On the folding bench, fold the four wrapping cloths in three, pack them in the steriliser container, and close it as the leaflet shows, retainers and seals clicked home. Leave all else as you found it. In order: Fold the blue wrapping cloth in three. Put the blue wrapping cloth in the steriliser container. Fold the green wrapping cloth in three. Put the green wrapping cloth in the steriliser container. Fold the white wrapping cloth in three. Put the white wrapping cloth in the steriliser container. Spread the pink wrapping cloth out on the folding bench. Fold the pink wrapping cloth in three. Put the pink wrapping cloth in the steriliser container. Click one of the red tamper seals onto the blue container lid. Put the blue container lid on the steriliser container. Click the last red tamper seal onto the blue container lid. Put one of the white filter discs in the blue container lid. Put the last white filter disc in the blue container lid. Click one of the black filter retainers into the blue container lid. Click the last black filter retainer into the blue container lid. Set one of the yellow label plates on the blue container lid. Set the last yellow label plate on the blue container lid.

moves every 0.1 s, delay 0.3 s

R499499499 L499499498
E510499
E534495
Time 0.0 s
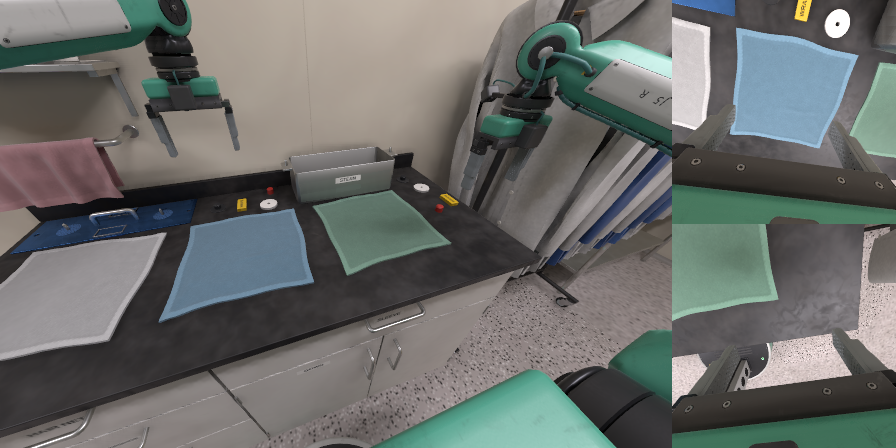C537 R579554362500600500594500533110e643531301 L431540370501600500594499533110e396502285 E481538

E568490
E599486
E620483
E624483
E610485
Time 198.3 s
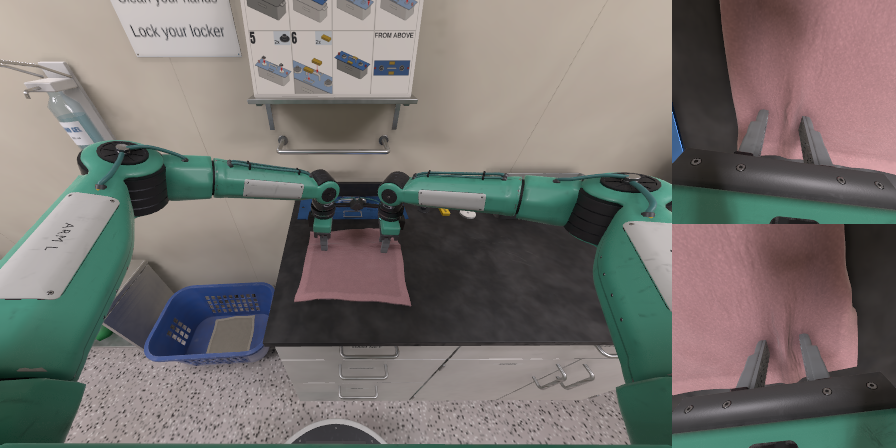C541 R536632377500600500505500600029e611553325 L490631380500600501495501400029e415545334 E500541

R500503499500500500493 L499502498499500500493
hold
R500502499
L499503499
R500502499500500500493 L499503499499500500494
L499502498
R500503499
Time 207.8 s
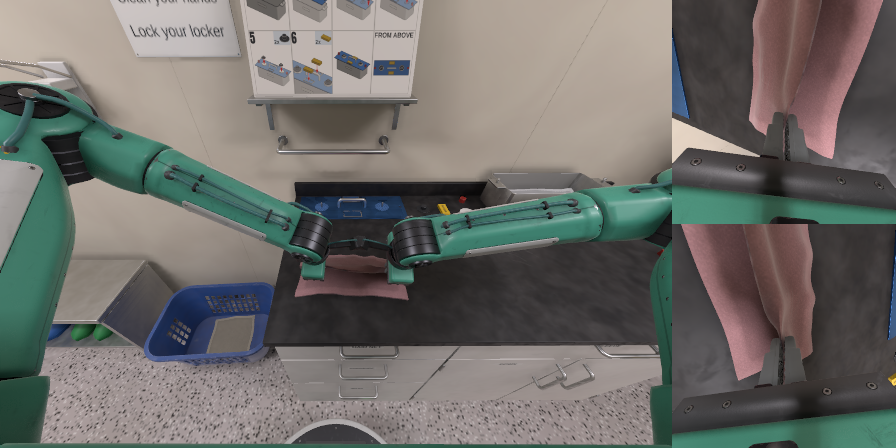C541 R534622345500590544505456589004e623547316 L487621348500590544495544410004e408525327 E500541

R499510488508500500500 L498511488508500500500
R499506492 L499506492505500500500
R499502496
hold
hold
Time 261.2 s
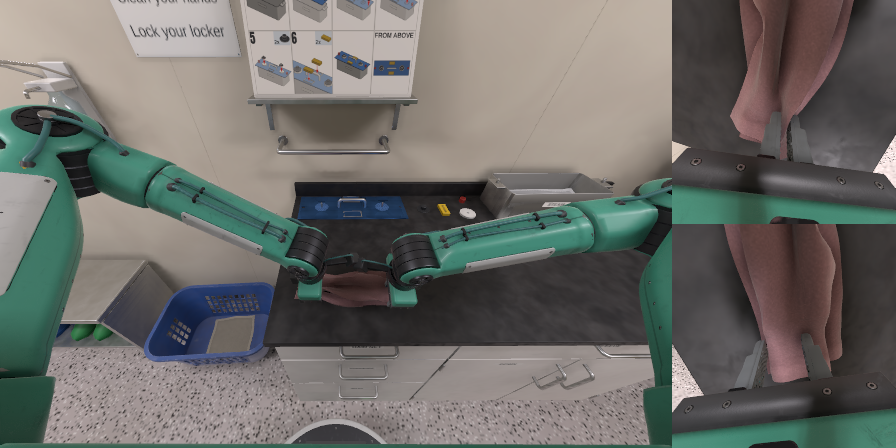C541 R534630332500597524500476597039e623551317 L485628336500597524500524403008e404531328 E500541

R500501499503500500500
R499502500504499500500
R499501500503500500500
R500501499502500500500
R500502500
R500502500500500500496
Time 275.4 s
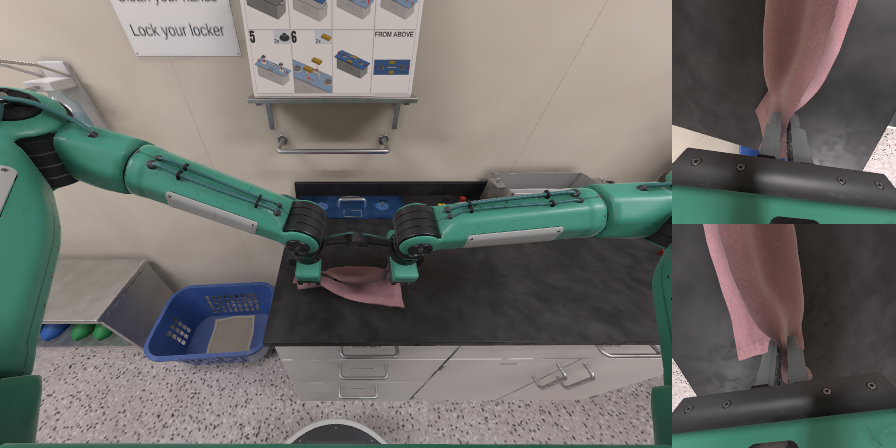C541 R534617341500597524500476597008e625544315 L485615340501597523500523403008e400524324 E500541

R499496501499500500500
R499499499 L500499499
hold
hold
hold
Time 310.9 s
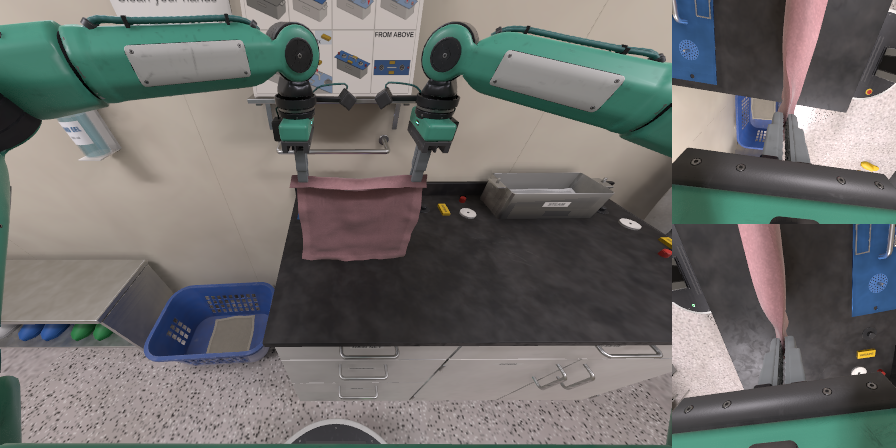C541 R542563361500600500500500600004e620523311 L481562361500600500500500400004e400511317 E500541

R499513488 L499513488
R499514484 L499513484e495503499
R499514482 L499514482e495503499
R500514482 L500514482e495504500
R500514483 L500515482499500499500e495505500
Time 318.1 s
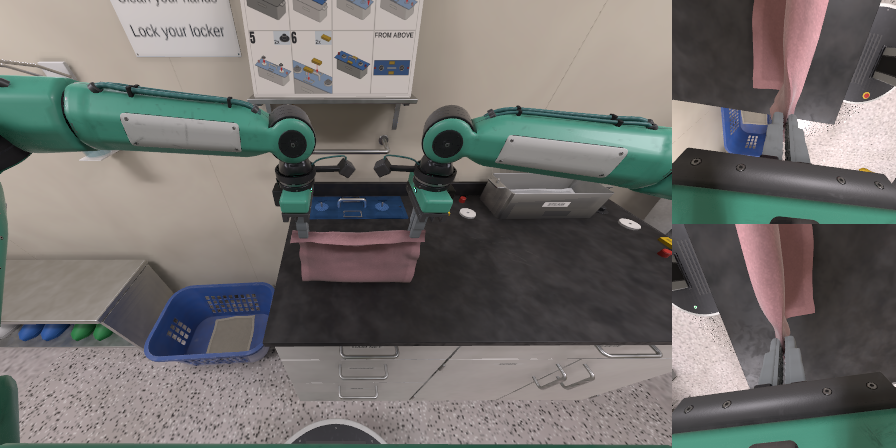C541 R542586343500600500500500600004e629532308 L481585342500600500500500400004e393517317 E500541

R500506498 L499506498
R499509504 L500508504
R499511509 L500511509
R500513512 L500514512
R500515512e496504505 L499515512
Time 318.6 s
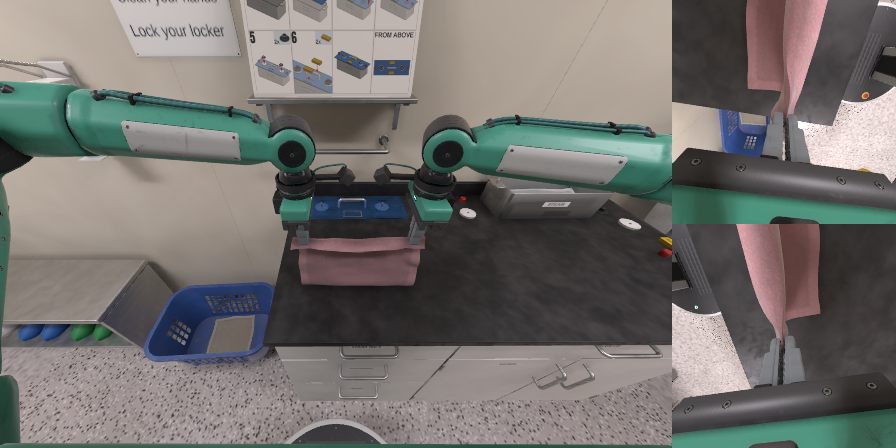C541 R542589342500600500500500600004e629534309 L481588341500600500500500400004e393519318 E500541

R500515512e495505506 L499515512
R500512512 L499513511
R500508507 L500508507
hold
hold
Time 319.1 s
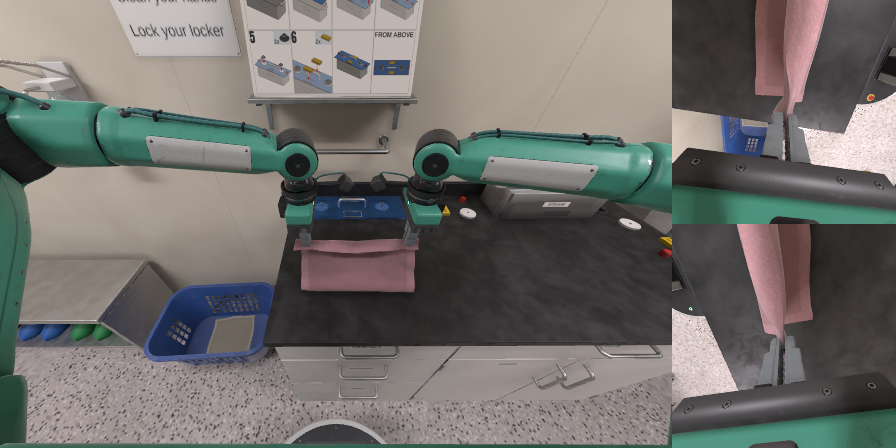C541 R542597348500600500500500600004e627538311 L481596348500600500501500400004e395524321 E500541

hold
hold
hold
R499499500
R499499500
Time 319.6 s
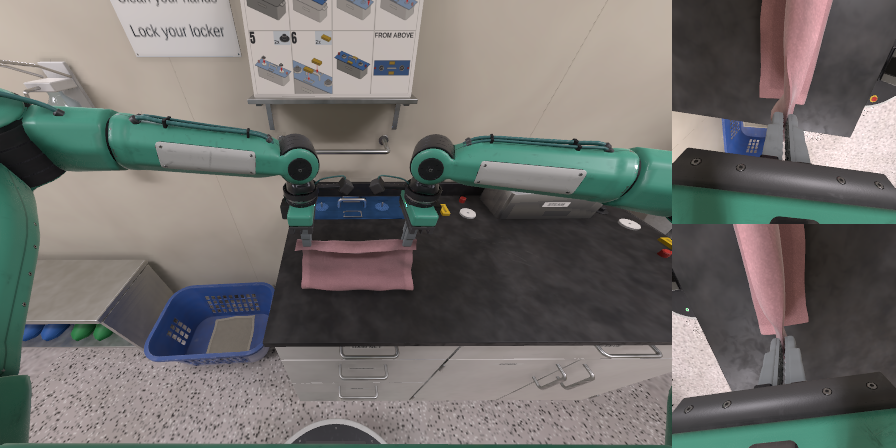C541 R542599349500600500500500600004e627538311 L481598349500600500501500400004e395524321 E500541

hold
hold
hold
hold
hold
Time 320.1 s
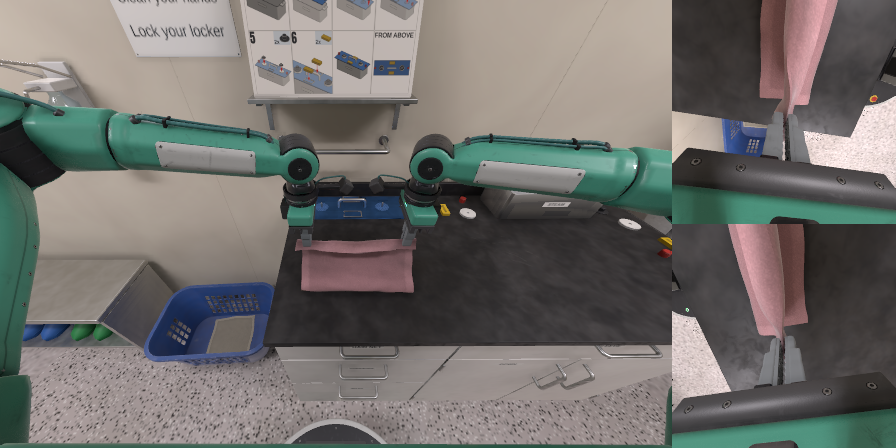C541 R542599350500600500500500600004e627538311 L481598349500600500501500400004e395524321 E500541

hold
R500505505 L499506505
R500511510 L499512511
R499515513 L500515514e507508506
R499514512 L500515514500501500500
R500512509 L499512511
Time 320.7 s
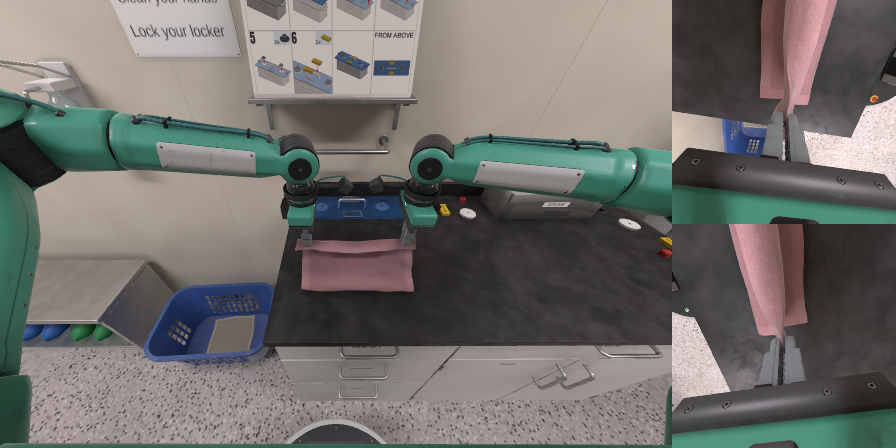C541 R542601351500600500500500600004e626539312 L481599351500600500500500400004e396526322 E500541

R500510507 L499510507
R500509506 L499509505
R500509505 L500509505
R499509503 L500509503
R499508500 L500508501
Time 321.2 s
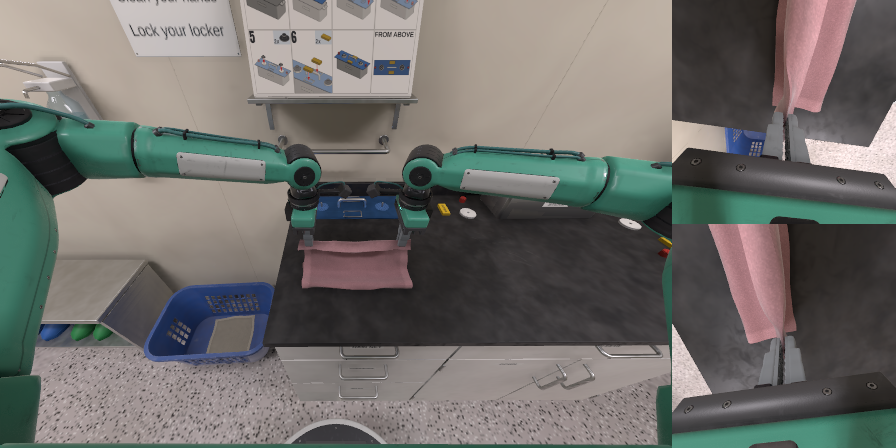C541 R542608357500600500500500600004e624543314 L481606357500600500500500400004e398529324 E500541

R500507499 L499507499
R500506498e499501501 L500506498
R500507497 L500507496
R499507495 L500507494
R499507493 L499507493
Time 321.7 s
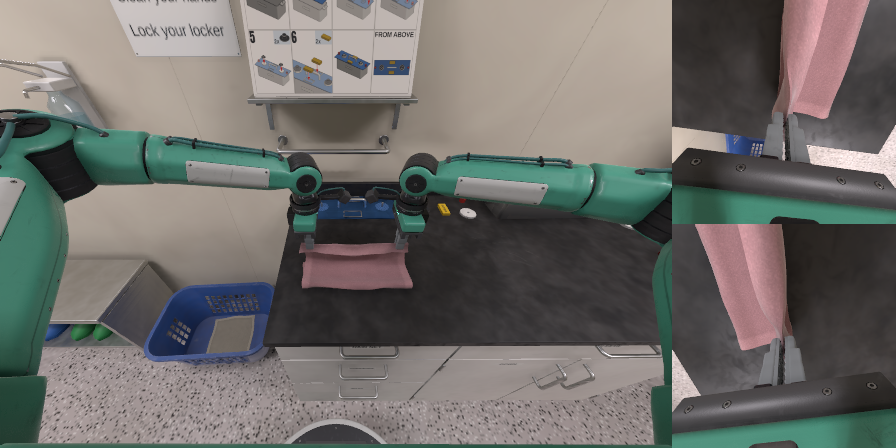C541 R542613358500600500500500600004e624545315 L481611358500600500500500400004e398532325 E500541

R500507492 L499507493e502501501
R500508491 L499509491
R500510489 L500510488
R499510487 L500510487
R499509488 L499509489
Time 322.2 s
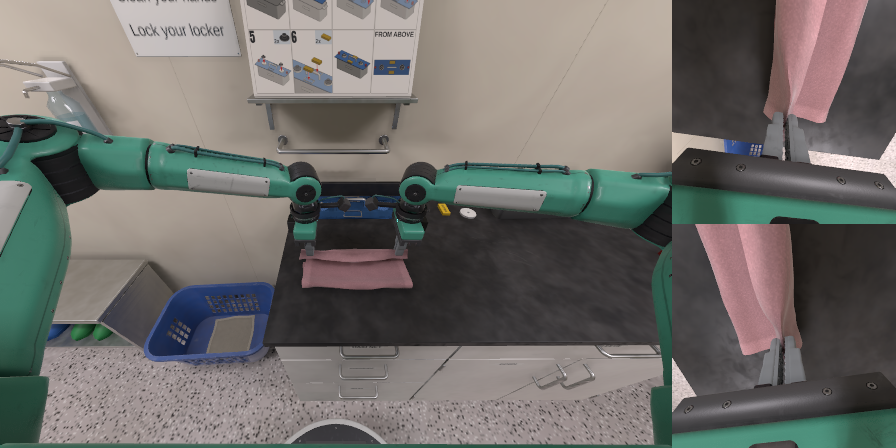C541 R542617356500600500500500600004e625546315 L481615356500600500500500400004e398533326 E500541

R500505492 L499505492
hold
L500499499
hold
R499500498 L500500498499500500500
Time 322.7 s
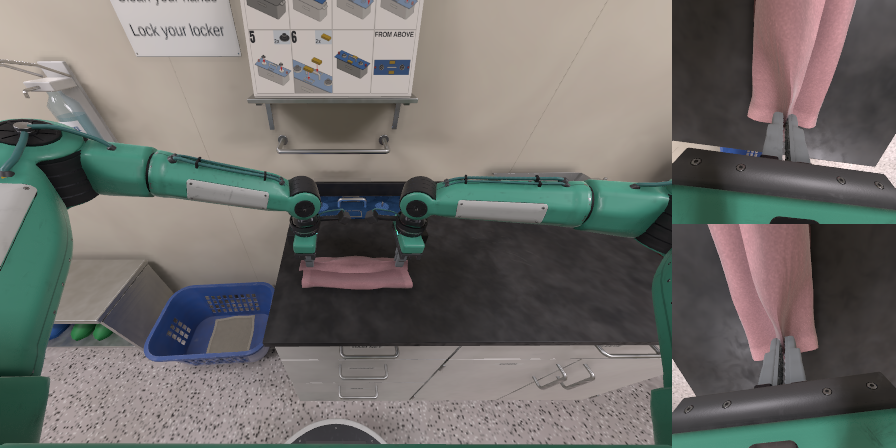C541 R542621351500600500500500600004e626548314 L481620351500600500500500400004e398535326 E500541

R499503492497500499500 L500503492497500500500
R499506486495500499500 L500506487495500500500
R499505487495500500500 L499505488495500500500
R500504491495499500500 L499503491495500500500
R500502494496499500500 L500502493496500500500
R500503495497500500500 L500503494497501500500
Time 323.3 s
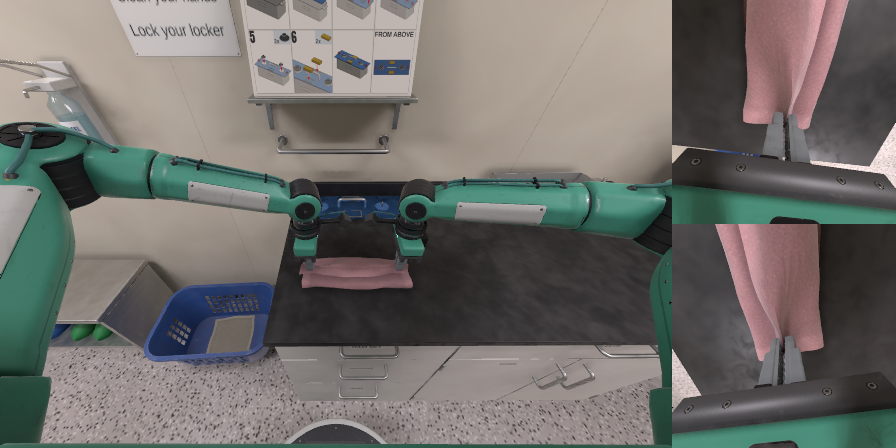C541 R542623347501600495500505600004e626550314 L482622348500600495501495400004e398537326 E500541

R500505498500500500500e497499502 L500505498500501500500
R500507500502500500500e499500501 L500507501503500500500
R499506501504500500500 L499507501504500500500
R499505500504500500500 L499505500504500500500
R500503500505500500500 L500503500505500500500
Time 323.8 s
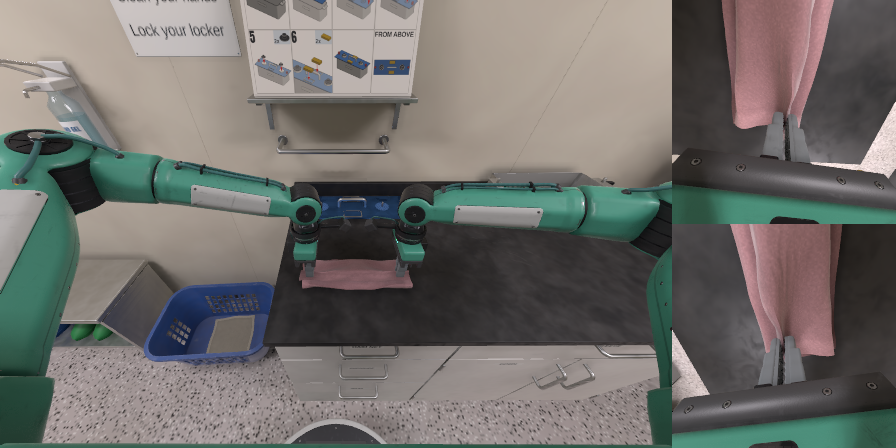C541 R542626345501600492499508600004e626550315 L482624346500600491500491400004e398538327 E500541

R500502500505500500500 L500503500505500500500e501496500
R500501500
hold
hold
hold
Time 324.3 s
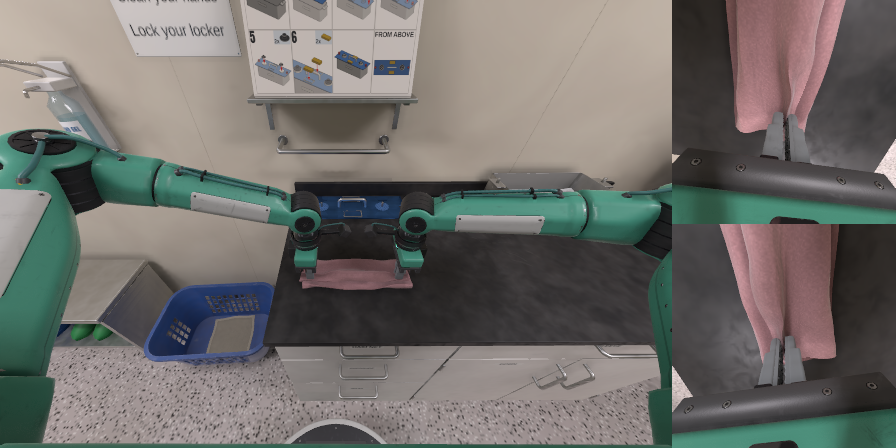C541 R542628346500600500500500600004e626551314 L481627347500600499501499400004e398537327 E500541

R499499498502500500510 L500499498502500500510
R499499497503500500500 L500499497503501499500
R500499496503500500500 L499499496503501499500
R500499496502500500507 L499499497503500500507
R500499496502500500500 L500499496502500500500
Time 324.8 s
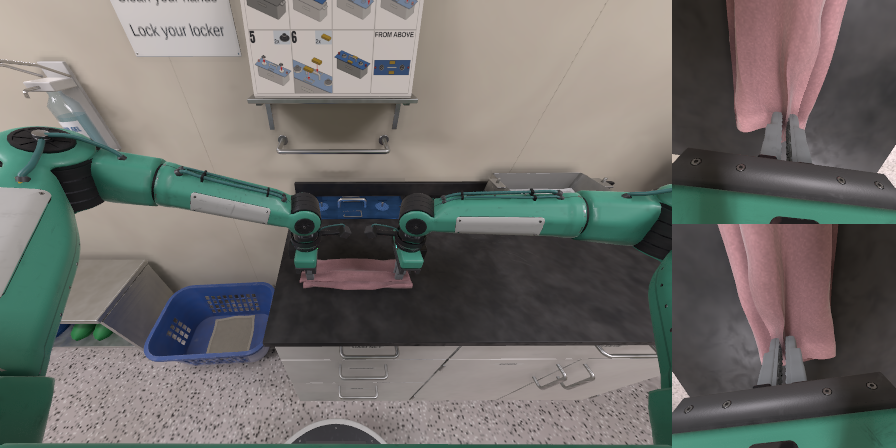C541 R542629346500600501499499600014e627551314 L482627346500600501501501400014e398537327 E500541

R500499496502500500506 L500499496502500500506
R499499496502500500500 L499499495502500500500
R499499495502500500507 L499499495502500500507
R500498495 L500499495
R500498495502500500508 L500498495502500500508
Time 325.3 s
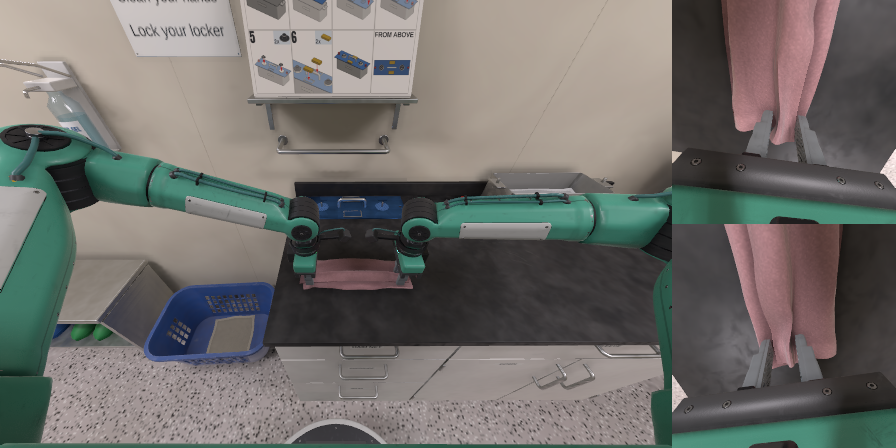C541 R542628344500600505500495600027e628551313 L481627345500600505500505400027e398536326 E500541

R499496495503500500500 L500496495503500500500
R499493495504500500500 L499493495504500500500
R500491496 L499491496503500500500
R500490496502500500504 L500490497503500500504
R499489498503500500500 L500489498503500500500
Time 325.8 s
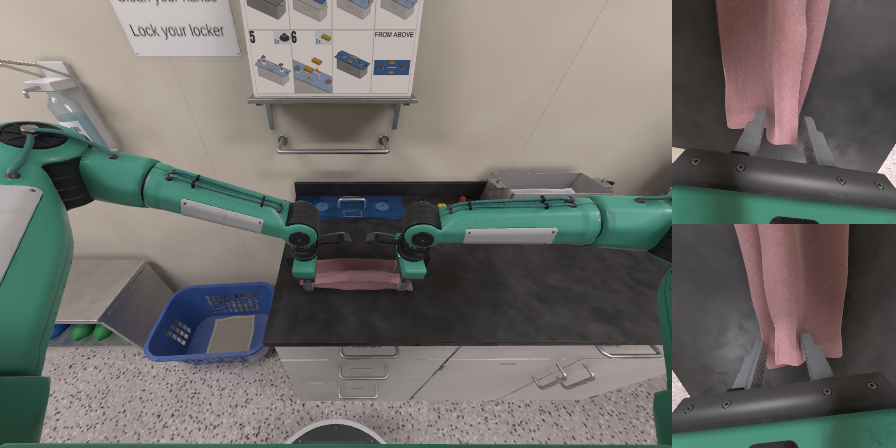C541 R542627342500600509499491600042e629550312 L482626342500600509500509400042e397534326 E500541

R499489498 L500489498
R500493498501500500500 L499493499501500500500
L499498499
hold
hold
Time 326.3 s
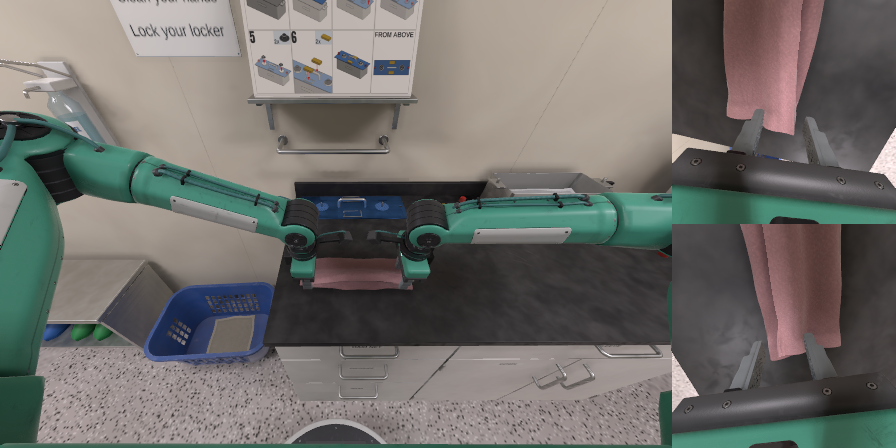C541 R542622341500599514500486599046e630548310 L482621342500599514500514401046e397531325 E500541

hold
R495502501501500500503 L506502501500500499503
R490505502501500500504 L511505503501500499504e513502506
R488506503501500500500 L514506505
R489506502 L513506505
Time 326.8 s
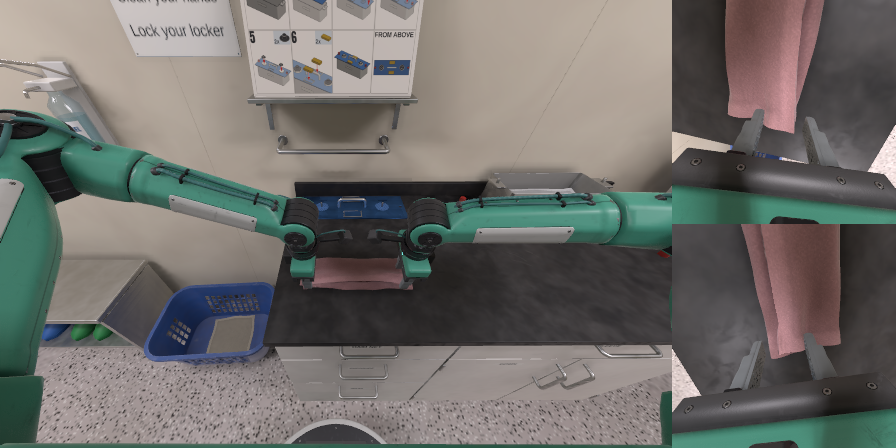C541 R541623342500599514500486599047e630549311 L482621342500599514500514401046e397532325 E500541

R494509500501500500500 L508509502
R498511499 L503511500
R500512499e498505502 L500512499
R500510500e498503502 L499510498
R499506499 L499506499
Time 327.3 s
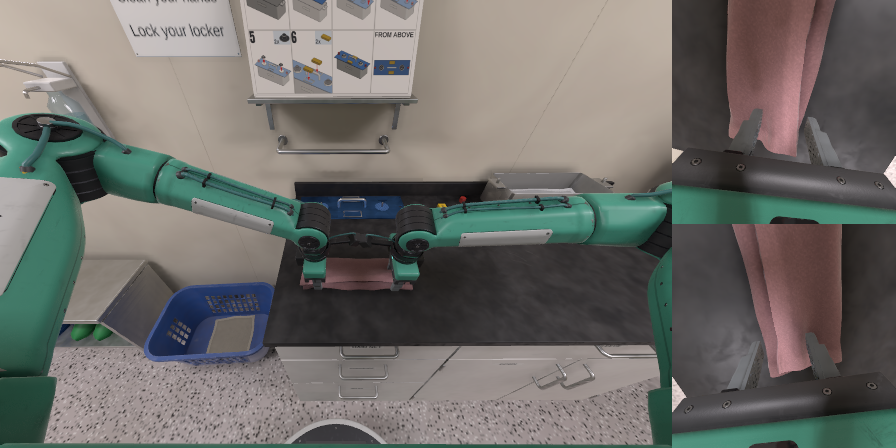C541 R537628342500599516500484599050e626551314 L488626344500599515500515401050e403534328 E500541

hold
hold
hold
R500500500 L500500499
R500501500 L500501499
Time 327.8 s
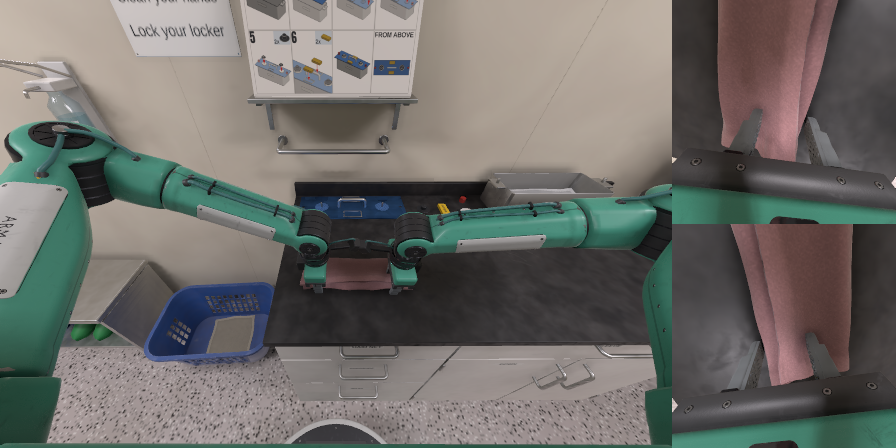C541 R537631342500599516500484599050e625552315 L488630344500599515500515401050e404536329 E500541

R500502499 L499502499
L499502499
R499501499 L500502499
R499501500 L500502499
R500502500
L499501500
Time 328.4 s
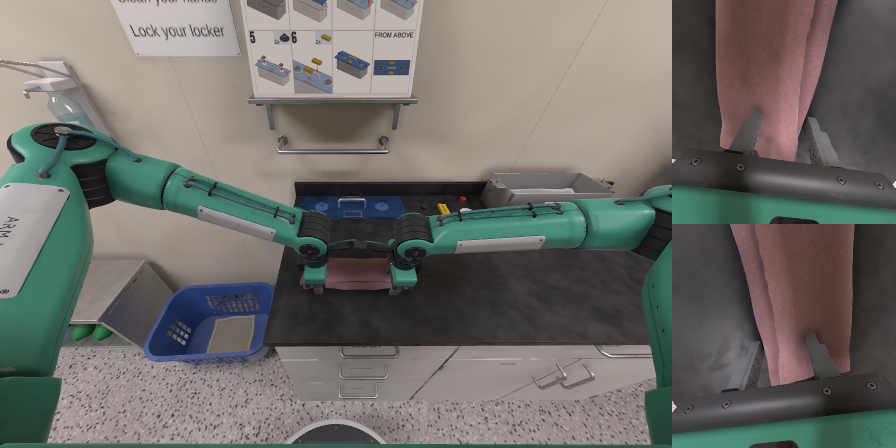C541 R537631343500599516500484599050e625552315 L488631344500599515500515401050e404537329 E500541

L500502500
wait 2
R500501500500500500496 L500502500500500500496
L499501500
R500502500
L500501500501500500500
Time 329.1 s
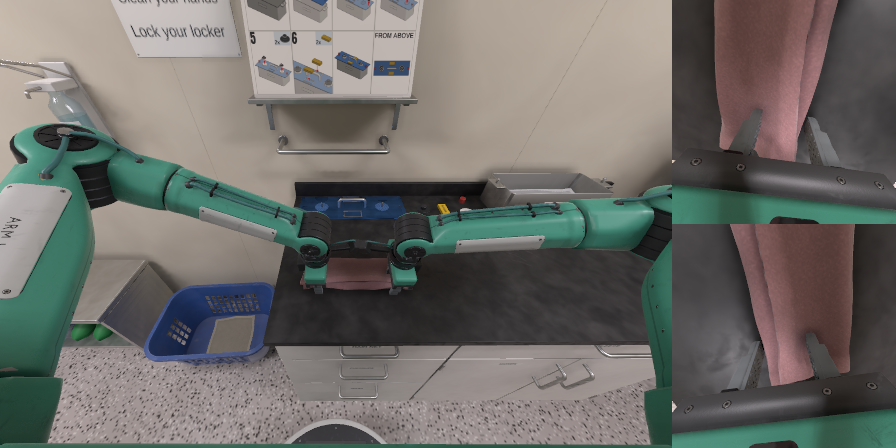C541 R537631343500599516500484599049e625553316 L488631345500599515500515401046e404537329 E500541

R499501500501500500496 L500502500501500501495
hold
R500502500 L499501500500500500500
hold
R500502500501500500496 L500502500501500500496
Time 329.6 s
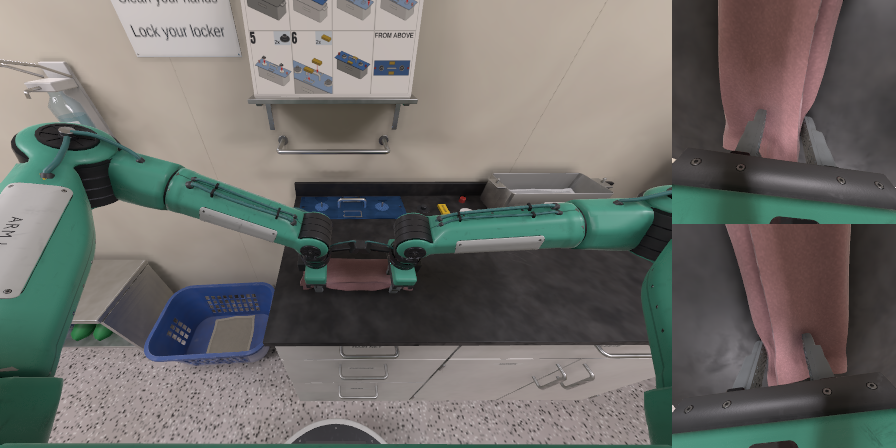C541 R537632343500599517500483599042e625553315 L488631345499599517500517401041e405537330 E500541

R500501500
hold
R500502500
R500502500501500500495 L499502500500500500496
L500502500501500500500
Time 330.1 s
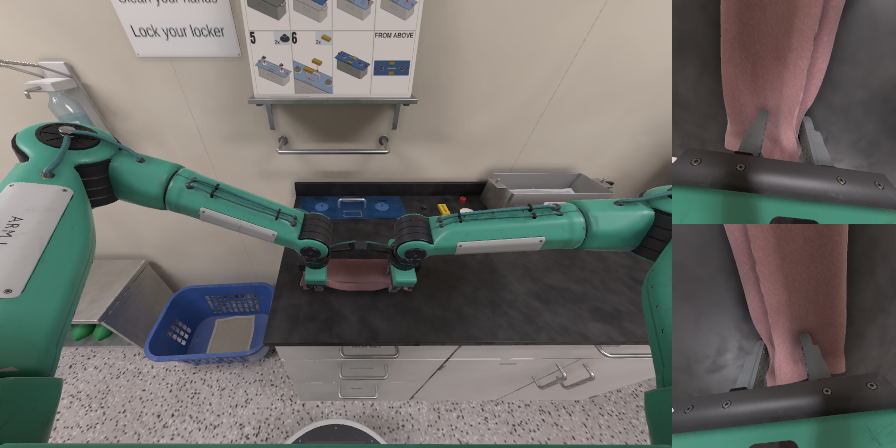C541 R537632343500598518500482598038e625553315 L488631345499598518500518402037e405537330 E500541

hold
hold
R500502500500500500496 L499502500500500499496
hold
R500501499501500500500 L499502499500500500500
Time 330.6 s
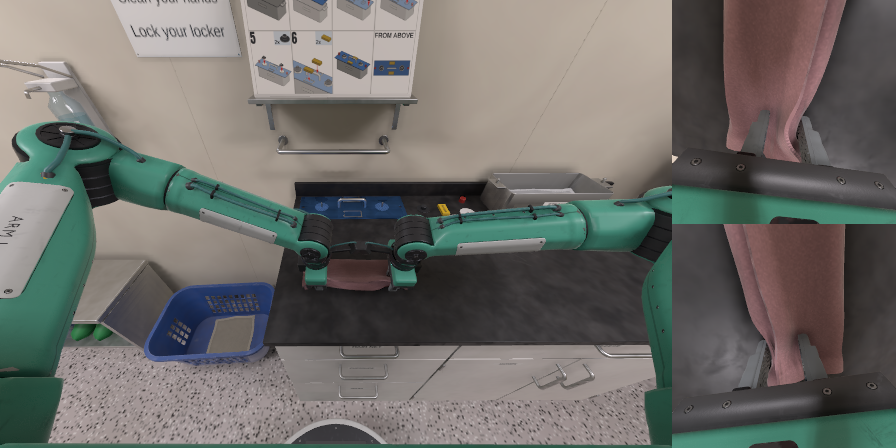C541 R537632344500598519500481598033e626553315 L488631345499598519500519402034e405537330 E500541

R500501500
R500502500500500499496 L499502500500500500495
hold
R500502499500500500500 L499502499500500500500
hold
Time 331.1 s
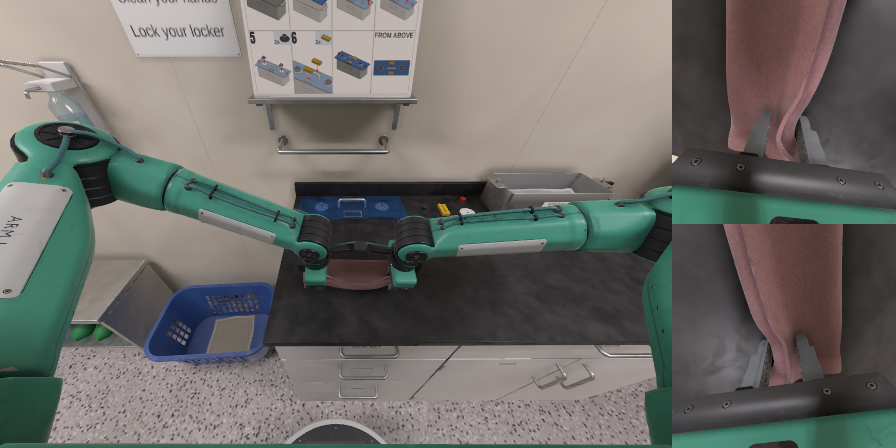C541 R537632344500598521500479598026e625553315 L488631346500598521500521402026e404537329 E500541

R500502500500500500496 L499502499500500501496
hold
R500502499500500500500 L499503499500500500500
hold
R500502499500500500495 L499502499500500500495
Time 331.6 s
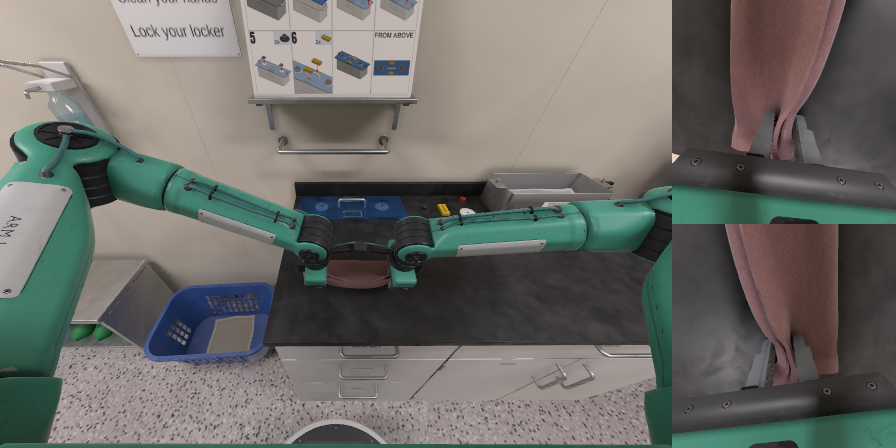C541 R537632344500598522500478598022e626553315 L488630346500598522500522402022e405536329 E500541

hold
R500502499500500500500 L499502499500500500500
hold
R500502499500500500494 L499503499500500500494
hold
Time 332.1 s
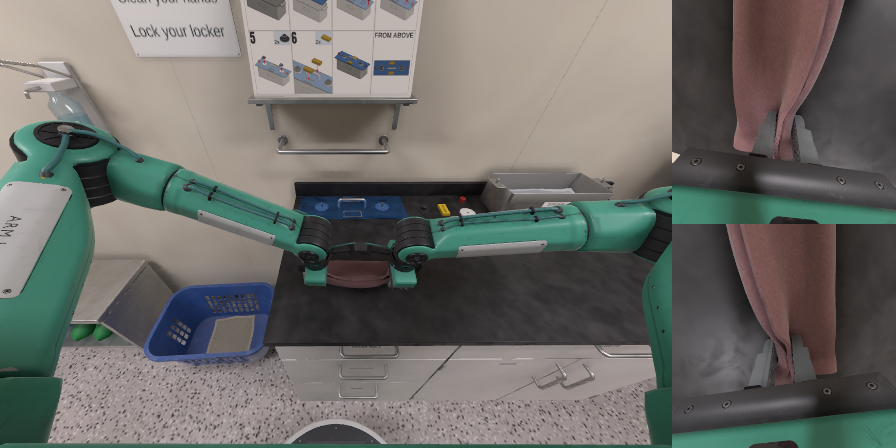C541 R537631344500597523500477597018e626553315 L488630346500597523500523403019e405536329 E500541

R500502499500500499500 L499502499500500501500
hold
R500502499500500500493 L499503499500500500492
R500502499500500500493 L499503499500500500492
R500502499500500500494 L499503499500500500494
